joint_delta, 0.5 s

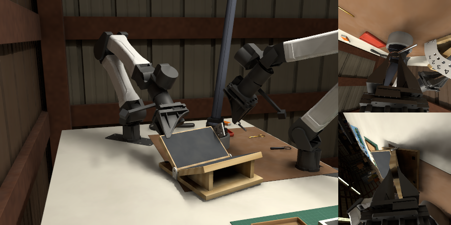R joints 68 -37 158 6 100 -83, 235 -65 90, 46 65 -60, -34 -50 -80, 15. L joints 106 -37 140 37 91 6, -5 73 100, -15 -62 -77, 98 -17 -5, 24. Camera 1020 347 371, -87 -44 -23, -45 89 -1

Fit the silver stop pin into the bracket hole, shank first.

R500500500500500500490 L384640385681363001490
